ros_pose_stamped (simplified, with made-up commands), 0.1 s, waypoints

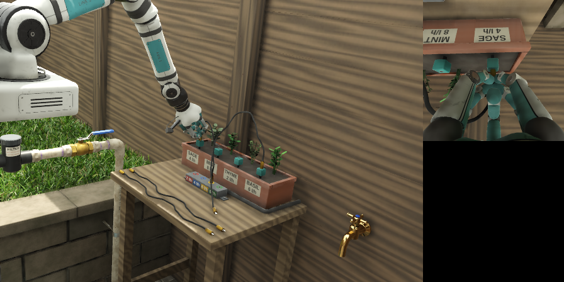R 781 143 952, 64 1 -76, 62 57 54, 10, tips 0 -11 142, 11 -1 147, 1 7 139, 13 -17 93, -7 -1 140. Camera -270 -1042 1432, 65 69 -31, 75 -66 10
pose: {position: {x: 0.7811, y: 0.1428, z: 0.9517}, orientation: {x: 0.435, y: 0.833, z: 0.165, w: 0.301}}
gripper: {position: 0.0098}
thumb: {thumb_x: 0.0000, thumb_y: -0.0110, thumb_z: 0.1423}
index: {index_x: 0.0112, index_y: -0.0013, index_z: 0.1465}
middle: {middle_x: 0.0010, middle_y: 0.0066, middle_z: 0.1393}
ring: {ring_x: 0.0128, ring_y: -0.0166, ring_z: 0.0933}
little: {little_x: -0.0071, little_y: -0.0008, little_z: 0.1398}

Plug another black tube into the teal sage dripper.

pose: {position: {x: 0.7814, y: 0.1443, z: 0.9479}, orientation: {x: 0.435, y: 0.833, z: 0.165, w: 0.299}}
gripper: {position: 0.0090}
thumb: {thumb_x: 0.0000, thumb_y: -0.0057, thumb_z: 0.1370}
index: {index_x: 0.0095, index_y: -0.0028, index_z: 0.1451}
middle: {middle_x: -0.0049, middle_y: -0.0050, middle_z: 0.1298}
ring: {ring_x: 0.0126, ring_y: -0.0171, ring_z: 0.0940}
little: {little_x: 0.0074, little_y: 0.0034, little_z: 0.1296}
